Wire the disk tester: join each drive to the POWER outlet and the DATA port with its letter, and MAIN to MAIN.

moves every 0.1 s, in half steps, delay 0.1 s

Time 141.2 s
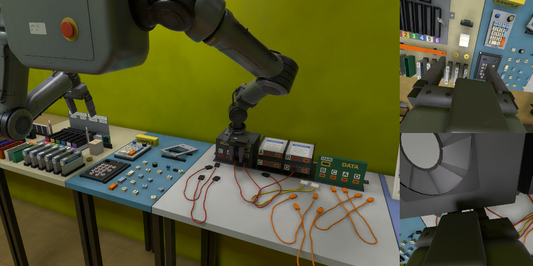C521 R535640527505599513592500461029e549538454 L373597546511597524591500460094e357574451

R529492479504480500500
R542498476505472501500
R547500473505468501500
R547498473507466501500
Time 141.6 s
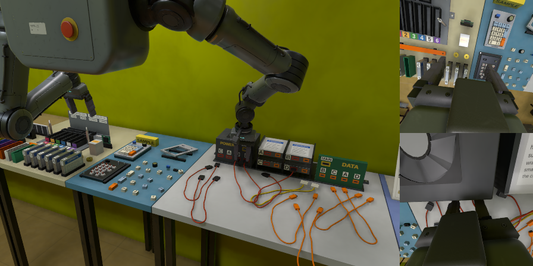C521 R542638522502598517598501479036e555533445 L373597546511597524591500460094e357574451

R547498473508466498500
R549498472506466499500
R548498471507466501500e518474471
R549496472507466501500
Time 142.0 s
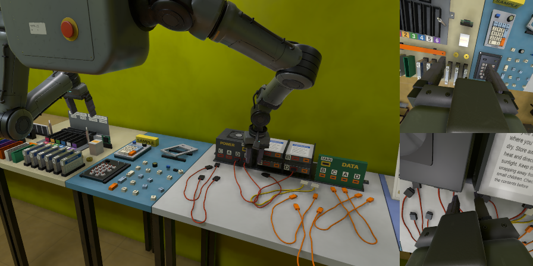C521 R551637517498598522600501502036e558530438 L373597546511597524591500460094e357574451

R544498473506468499500
R537500476506472499500
R528500484504480500500
R517498490503488501500
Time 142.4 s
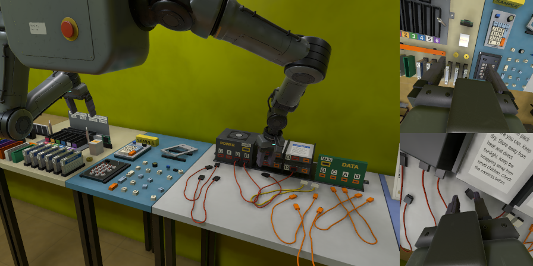C521 R562637510492596526596500528036e561525433 L373597546511597524591500460094e357574451

R507498496
hold
R500502500
hold
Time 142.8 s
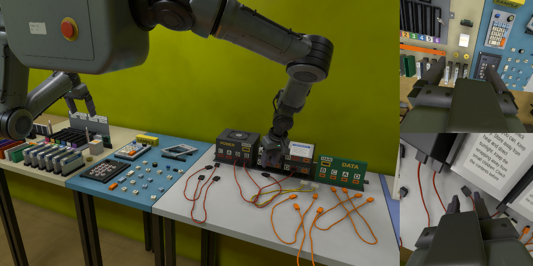C521 R563637509491596527595500531036e561524432 L373597546511597524591500460094e357574451

hold
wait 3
R498500501
hold
hold
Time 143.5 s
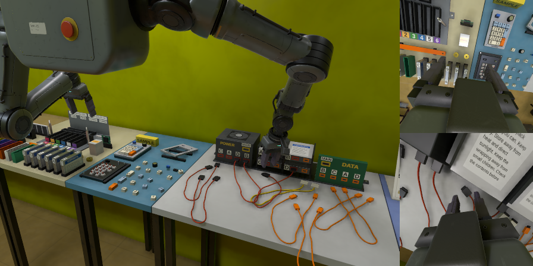C521 R563637510491596527595500531036e561525432 L373597546511597524591500460094e357574451

hold
R498512501499498498500
R498524504499496498500
R498534504
R500540500
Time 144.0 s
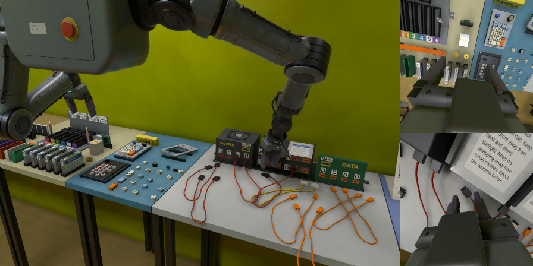C521 R563639510491596526595500533036e560526434 L373597546511597524591500460094e357574451

R499540498
R497534499
R492522498
R486510496
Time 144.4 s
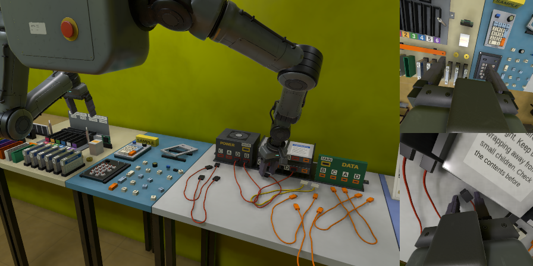C521 R563648510491596526594500533036e557531437 L373597546510597524591500460094e357574451

R491504496
hold
hold
R500500500500500500464
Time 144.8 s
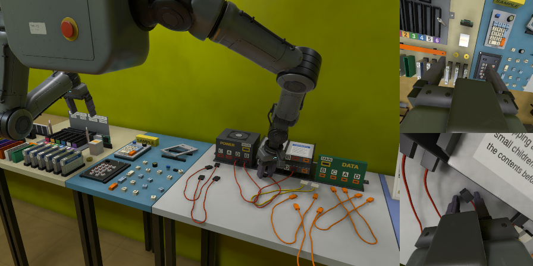C521 R561649509491596526594500533036e557532437 L373597546511597524591500460094e357574451

hold
hold
hold
hold
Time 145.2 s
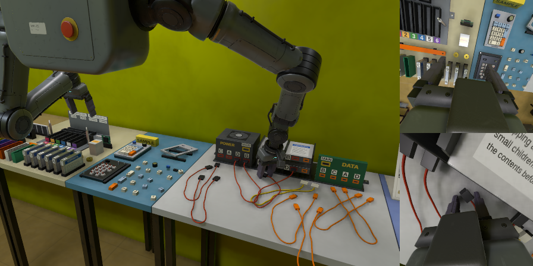C521 R561649509491596526594500533034e557532437 L373597546511597524591500460094e357574451

hold
hold
hold
R500488500
R500470500
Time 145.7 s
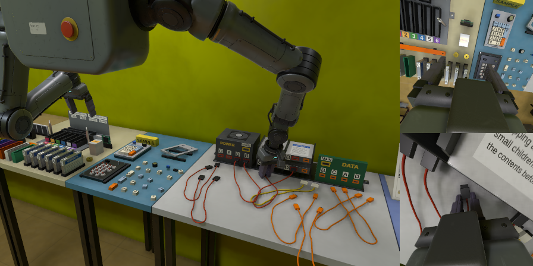C521 R561649509491596526594500533020e557531436 L373597546511597524591500460094e357574451

R505446497500504500500
R510428497498508501500
R515426494498512501500
R517438493501514502500e516460472
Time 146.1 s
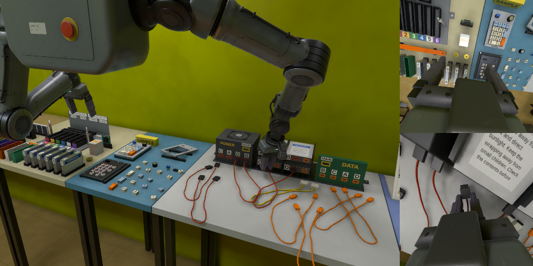C521 R562638509492596526595500530020e560526432 L373597546511597524591500460094e357574451

R520460491501520502500
R525478488500526500500
R529490486500530500500
R533498486500534500500
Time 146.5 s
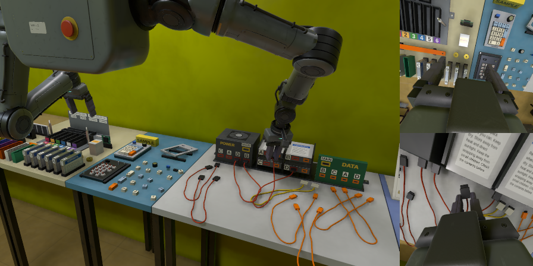C521 R566628507496596527599500515020e563520426 L373597546511597524591500460094e357573451

R534502483500536500500
R536500482500536500500
R536500482500536500500
R534500483500534500500
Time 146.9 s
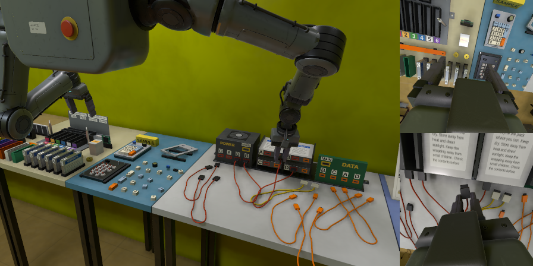C521 R574628503503596528599500488020e563519423 L373597546511597524591500460094e357573451

R529500486500530500500
R527500487499526498500
R524504489499518498500
R524504493500510500500
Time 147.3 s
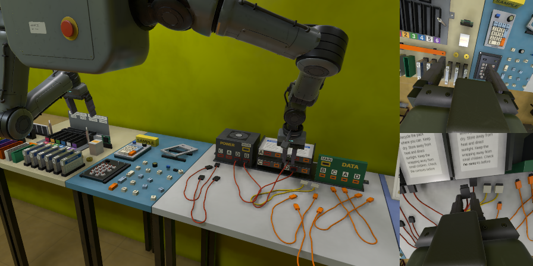C521 R581628500510596525593500463020e563519421 L373597546511597524591500460094e357573451

R522504502
R517502509
R508502509500500500500
hold
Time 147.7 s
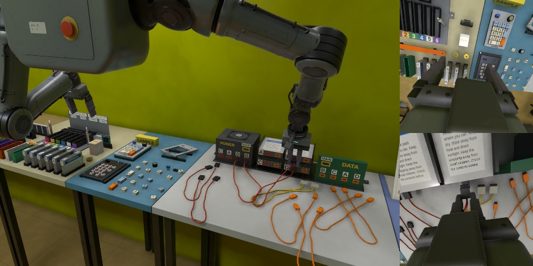C521 R586629500511596525592500460020e563520422 L373597546511597524591500460094e357573451

hold
hold
hold
R502500503
R506498510
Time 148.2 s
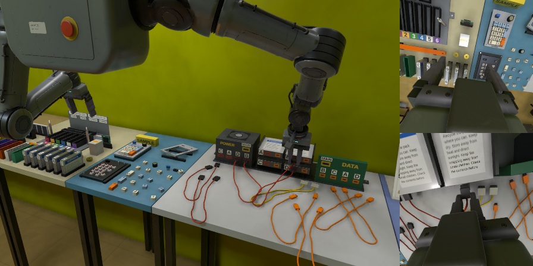C521 R586629500511596525592500460020e563520423 L373597546511597524591500460094e357573451

R507496517
R511494524503502498500
R515492535506502499500
R521488545510500497500
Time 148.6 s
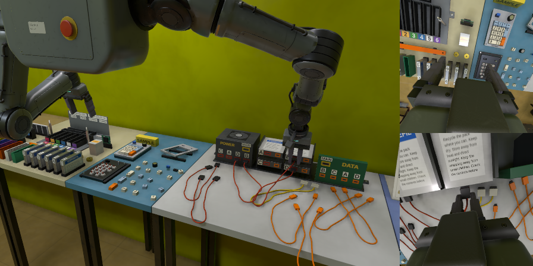C521 R586629501510597524592500460020e562521425 L372597545510597523591500459094e357573451

R524484555
R527482560512502493500
R523482549
hold
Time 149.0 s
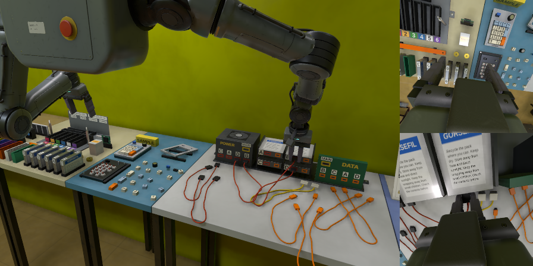C521 R588628505511596525592500460020e562522428 L372597545510597523591500460094e357573451

hold
hold
R508494514505500497500
R500502496502500499500e503492489
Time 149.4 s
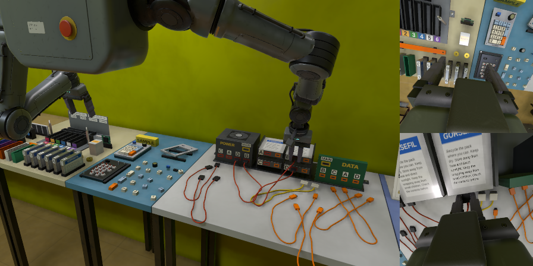C521 R588628505511596525592500460020e562522428 L372597545510597523591500460094e357573451

R498504492
R496504493
R496504493498500501500
hold
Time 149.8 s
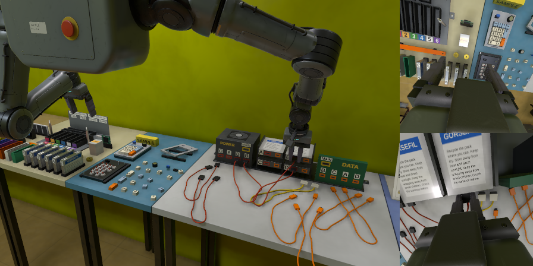C521 R588629505511596526592500460020e563521427 L373597546511597524591500460094e357573451

hold
R498502497
R500502500498500501510
R500502500498500501503
hold
